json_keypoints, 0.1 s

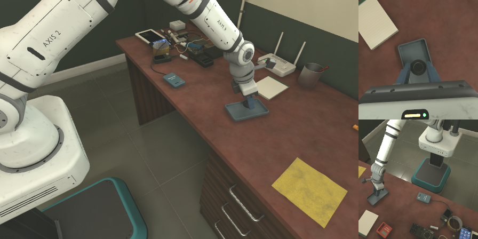R 751 -154 52, 36 -17 -92, -45 -89 -1, 39. Camera 215 -492 551, 38 58 -72, 84 -54 1
{"arm": {"points": [708.0, -133.8, 161.8, 764.0, -127.9, 51.8, 737.7, -180.4, 51.3]}}

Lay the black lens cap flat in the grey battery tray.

{"arm": {"points": [708.7, -133.0, 157.5, 762.5, -131.5, 47.5, 740.6, -175.1, 47.0]}}
